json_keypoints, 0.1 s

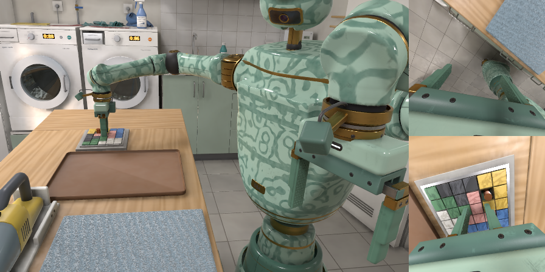R 441 -563 35, 0 0 -100, -36 -93 0, 34. L 400 406 233, 0 0 -100, 0 -100 0, 110. Base. Camera 715 606 469, -49 -80 -36, -86 51 3
{"right": {"points": [440.6, -563.4, 154.7, 451.0, -538.1, 34.8, 431.4, -588.1, 34.6]}, "left": {"points": [400.5, 405.5, 352.7, 400.4, 340.5, 232.7, 400.3, 470.5, 232.7]}, "base": [0.0, 0.0, 0.000]}

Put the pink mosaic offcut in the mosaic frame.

{"right": {"points": [440.2, -562.9, 158.2, 451.7, -534.7, 38.3, 429.9, -590.4, 38.1]}, "left": {"points": [400.4, 405.7, 352.7, 400.3, 340.7, 232.7, 400.2, 470.7, 232.7]}}
